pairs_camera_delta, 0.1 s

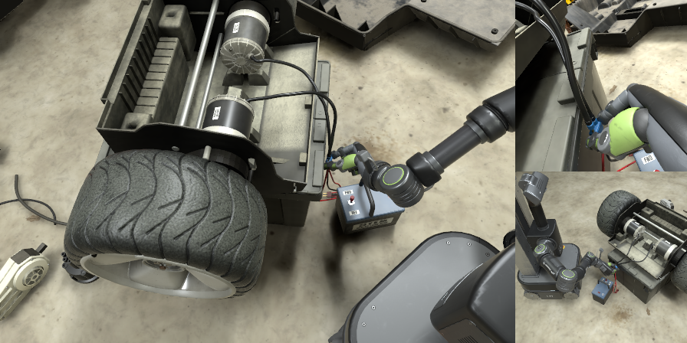R 177 -26 971, -77 15 62, 40 -65 65, 8, tips 16 32 114, 21 62 112, 7 51 61, -12 48 55, -26 45 51. Camera 1119, -10 -47 -88

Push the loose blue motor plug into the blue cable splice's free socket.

position x=+2 y=-5 z=-1 rotation rx=+1.8 ry=-4.9 rz=-0.5 grip=-8 thumb thumb_x=+6 thumb_y=+26 thumb_z=-10 index index_x=+1 index_y=-16 index_z=-5 middle middle_x=+0 middle_y=+0 middle_z=+0 ring ring_x=+0 ring_y=+0 ring_z=+0 little little_x=+0 little_y=+0 little_z=+0
